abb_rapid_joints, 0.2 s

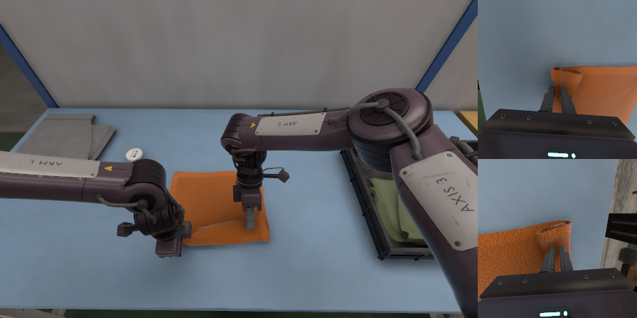R joints 91 0 -125 64 -72 40 58, 431 -30 33, -47 -2 -88, -88 -5 47, 10. L joints 91 42 -119 121 -63 -22 78, 382 159 32, 16 1 -99, 99 5 16, 14. Torso joints 758. Base. Head 0 49. Camera 135 2 646, 66 0 -76, 0 -100 0
T_ROB_R: MoveAbsJ [90.6,-0.5,-125.1,63.9,-72.3,39.9,58.4], vmax, fine, tool0;
T_ROB_R: g_MoveTo 9.5;
T_ROB_L: MoveAbsJ [91.4,42.4,-119.0,121.1,-63.1,-22.2,77.5], vmax, fine, tool0;
T_ROB_L: g_MoveTo 13.6;
Set_torso [758.3];
Set_base [0.0,0.0,0.0];
Set_head [0.0,48.8];

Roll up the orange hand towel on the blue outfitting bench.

T_ROB_R: MoveAbsJ [90.6,-0.2,-124.8,64.5,-72.6,40.3,58.4], vmax, fine, tool0;
T_ROB_R: g_MoveTo 23.6;
T_ROB_L: MoveAbsJ [91.3,42.3,-119.0,121.1,-63.1,-22.3,77.6], vmax, fine, tool0;
T_ROB_L: g_MoveTo 11.7;
Set_base [0.1,0.1,0.0];
Set_head [0.1,48.8];
